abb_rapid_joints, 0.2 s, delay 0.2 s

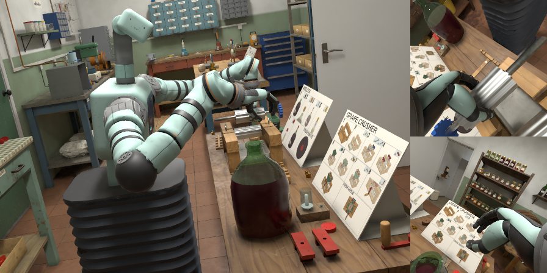R joints 15 78 16 133 91 -68 67, 446 -271 1123, 31 40 -86, 92 8 37, 26, tips 13 20 105, 20 59 105, 5 58 106. L joints 57 61 -31 98 132 -132 1, 476 304 985, -1 49 -87, 0 87 49, 47, tips 13 -8 104, 20 -68 105, 5 -68 105. Torso joints 245. Base. Camera 274 -1403 1409, 0 96 -27, 99 -4 -15
T_ROB_R: MoveAbsJ [15.1,77.9,16.5,133.1,91.4,-67.8,67.0], vmax, fine, tool0;
T_ROB_R: g_MoveTo 26.0;
T_ROB_R: Set_thumb [13.0,20.0,104.6];
T_ROB_R: Set_index [20.0,58.8,105.4];
T_ROB_R: Set_middle [5.3,58.4,105.7];
T_ROB_L: MoveAbsJ [56.9,61.1,-30.9,98.2,131.9,-131.5,0.5], vmax, fine, tool0;
T_ROB_L: g_MoveTo 47.3;
T_ROB_L: Set_thumb [12.6,-8.4,104.4];
T_ROB_L: Set_index [19.8,-68.2,105.3];
T_ROB_L: Set_middle [4.8,-68.4,105.1];
Set_torso [244.5];
Set_base [0.0,0.0,0.0];

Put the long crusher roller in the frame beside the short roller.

T_ROB_R: MoveAbsJ [14.9,77.8,16.5,133.2,91.2,-67.8,66.9], vmax, fine, tool0;
T_ROB_R: Set_thumb [13.1,19.5,104.5];
T_ROB_L: MoveAbsJ [48.2,62.4,-26.2,95.9,123.7,-134.3,-7.3], vmax, fine, tool0;
T_ROB_L: g_MoveTo 32.6;
T_ROB_L: Set_thumb [16.0,-44.9,94.5];
T_ROB_L: Set_index [17.9,-48.3,101.2];
T_ROB_L: Set_middle [4.3,-49.4,99.7];
Set_torso [245.4];
Set_base [0.1,-0.3,0.0];
